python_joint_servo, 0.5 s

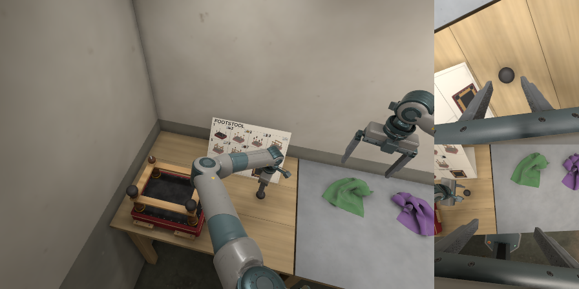R joints 113 9 -90 80 -69 97 -108, 603 32 516, 0 0 -100, 0 -100 0, 128. L joints 70 45 -90 86 -103 75 -52, 641 331 92, -1 0 -100, -100 6 1, 65. Torso joints 840. Base. Camera -44 301 1176, 59 25 -76, 42 -91 3
right.servo_j([1.970, 0.162, -1.569, 1.394, -1.196, 1.701, -1.884])
right.gripper.move(0.128)
left.servo_j([1.229, 0.794, -1.570, 1.497, -1.795, 1.315, -0.904])
left.gripper.move(0.065)
torso.move(0.840)
base.move(0.000, 0.000, 0.000)

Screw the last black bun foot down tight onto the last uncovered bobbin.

left.servo_j([1.178, 0.773, -1.580, 1.450, -1.827, 1.255, -0.920])
